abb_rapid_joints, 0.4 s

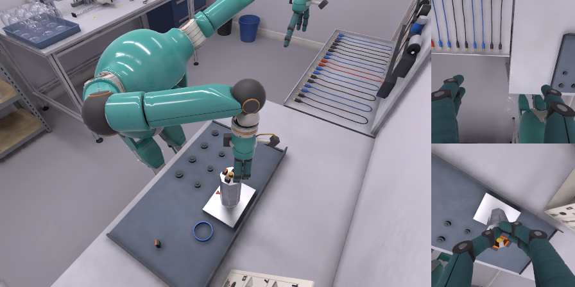R joints 138 62 -97 75 -70 96 -85, 589 -231 187, 4 -10 -99, 56 -82 10, 1, tips 0 -10 145, 12 2 144, -12 14 147. L joints 146 84 -88 81 -66 115 -58, 485 348 301, 0 0 -100, 0 -100 0, 126, tips 0 75 145, 12 -74 147, -12 -74 147. Torso joints 394. Base. Camera 748 -564 728, -38 54 -76, 83 55 -2
T_ROB_R: MoveAbsJ [138.1,62.3,-97.1,74.9,-69.6,95.9,-84.8], vmax, fine, tool0;
T_ROB_R: g_MoveTo 1.2;
T_ROB_R: Set_thumb [0.0,-10.4,144.9];
T_ROB_R: Set_index [11.5,2.3,143.9];
T_ROB_R: Set_middle [-11.5,13.5,146.9];
T_ROB_L: MoveAbsJ [145.6,84.0,-87.5,81.2,-65.8,115.2,-57.8], vmax, fine, tool0;
T_ROB_L: g_MoveTo 126.1;
T_ROB_L: Set_thumb [0.0,75.1,145.5];
T_ROB_L: Set_index [11.5,-74.1,146.5];
T_ROB_L: Set_middle [-11.5,-74.1,146.5];
Set_torso [393.5];
Set_base [0.0,0.0,0.0];

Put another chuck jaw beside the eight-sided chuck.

T_ROB_R: MoveAbsJ [137.7,62.4,-97.1,75.4,-69.8,95.5,-84.6], vmax, fine, tool0;
T_ROB_R: g_MoveTo 0.0;
T_ROB_R: Set_thumb [0.0,-5.1,142.7];
T_ROB_R: Set_index [11.5,1.5,143.3];
T_ROB_R: Set_middle [-11.5,2.9,143.0];
Set_base [-0.1,-0.1,0.0];
